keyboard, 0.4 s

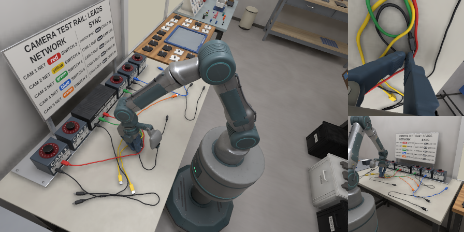R -31 826 497, 23 97 -9, 91 -25 -34, 4. Base. Camera 842, 13 74 66, 99 -17 0

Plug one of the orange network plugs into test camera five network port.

> d7 w15 k1 q3 l4 z12
